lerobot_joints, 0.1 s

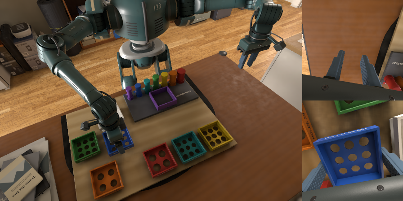R joints 101 30 -116 70 -74 74 -66, 571 -215 62, 0 0 -100, -98 -21 0, 100. L joints 110 70 -96 103 -81 101 -141, 424 369 196, 1 1 -100, 10 -100 -1, 33. Torso joints 335. Base. Camera 913 -119 683, -63 9 -77, 21 98 -5
{"right_j1.pos": 100.6, "right_j2.pos": 30.1, "right_j3.pos": -116.1, "right_j4.pos": 70.3, "right_j5.pos": -73.9, "right_j6.pos": 73.9, "right_j7.pos": -66.1, "right_grip.pos": 91, "left_j1.pos": 109.7, "left_j2.pos": 70.2, "left_j3.pos": -95.8, "left_j4.pos": 103.3, "left_j5.pos": -81.0, "left_j6.pos": 100.8, "left_j7.pos": -141.0, "left_grip.pos": 30, "t1.pos": 334.9, "forward.pos": 0.0, "left.pos": 0.0, "turn_left.pos": 0.0}

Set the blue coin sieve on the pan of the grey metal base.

{"right_j1.pos": 103.9, "right_j2.pos": 30.6, "right_j3.pos": -114.6, "right_j4.pos": 75.3, "right_j5.pos": -73.7, "right_j6.pos": 76.5, "right_j7.pos": -68.7, "right_grip.pos": 82, "left_j1.pos": 109.7, "left_j2.pos": 70.2, "left_j3.pos": -95.8, "left_j4.pos": 103.3, "left_j5.pos": -81.0, "left_j6.pos": 100.8, "left_j7.pos": -141.0, "left_grip.pos": 30, "t1.pos": 334.9, "forward.pos": -0.1, "left.pos": -0.1, "turn_left.pos": 0.0}
